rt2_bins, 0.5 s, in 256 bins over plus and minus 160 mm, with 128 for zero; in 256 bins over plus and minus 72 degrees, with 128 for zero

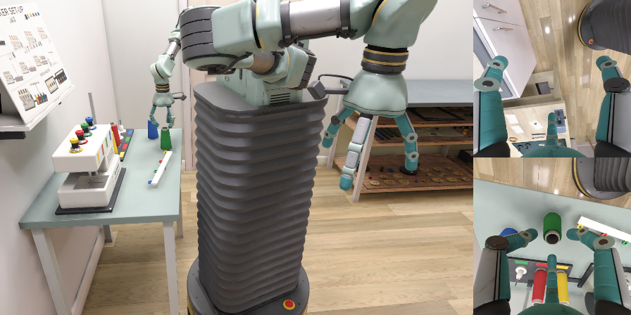R 201 -475 129, 0 0 -100, 64 77 0, 54, tips 0 -35 146, 30 18 146, -30 17 147. L 162 586 446, 0 0 -100, 0 -100 0, 142, tips 0 82 147, 71 -41 147, -71 -41 147. Base. Camera 577 925 698, -42 -78 -46, -89 46 3

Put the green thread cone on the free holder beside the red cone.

0 129 128 100 128 128 128 159 128 128 128 128 128 128 128 128 128 128 128 128 128 128 128 0 128 128 128 128 128 128 128 128 128 128 128 128
